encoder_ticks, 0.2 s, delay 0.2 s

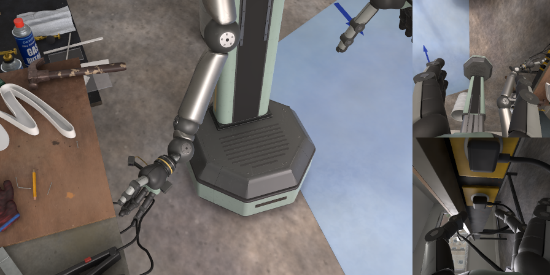R joints 21 -9 91 44 -40 34 123, 474 -576 720, 55 -83 -2, -12 -6 -99, 51, tips 0 -35 145, 23 100 131, 0 33 147, -23 102 130. L joints 133 -4 -122 73 -71 51 -107, 560 -23 1217, 0 0 -100, 0 -100 0, 126, tips 0 76 145, 23 -74 147, 0 -74 147, -23 -74 147. Torso joints 797. Camera 1165 -572 1834, -59 19 -78, 31 95 0
2286,1946,3086,2545,1596,2432,3443,51,0,-35,145,23,100,131,0,33,147,-23,102,130,3560,2006,662,2880,1240,2623,830,126,0,76,145,23,-74,147,0,-74,147,-23,-74,147,797

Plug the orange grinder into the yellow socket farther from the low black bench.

2275,1951,3070,2534,1588,2456,3433,51,0,-35,145,23,103,129,0,33,147,-23,107,125,3561,2008,663,2882,1240,2623,830,126,0,76,145,23,-74,147,0,-74,147,-23,-74,147,797
